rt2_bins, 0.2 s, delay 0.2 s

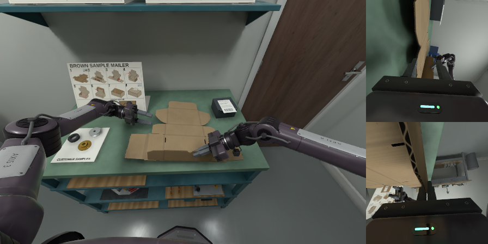R 432 -18 82, -15 83 -53, -99 -15 4, 3. L 609 232 83, -4 -97 -22, 3 -23 97, 50. Base. Head 6 46. Camera 137 9 576, 69 7 -72, 10 -100 0

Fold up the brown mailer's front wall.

0 128 127 129 130 125 128 254 126 107 124 128 128 129 139 128 128 128 128 128
